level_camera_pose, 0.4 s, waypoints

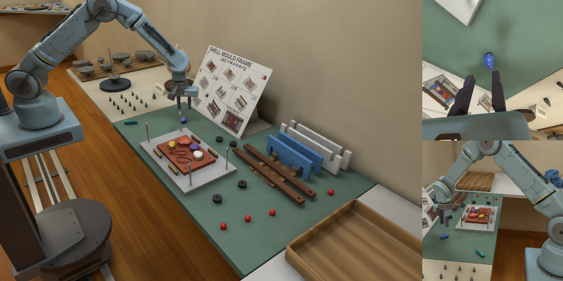R -130 575 1154, 0 100 0, -100 0 5, 32. Base. Camera 657, 0 55 84, 100 0 0
R468644539500600500400500505032 B500500500

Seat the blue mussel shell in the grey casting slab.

R466659539499600501400499508032
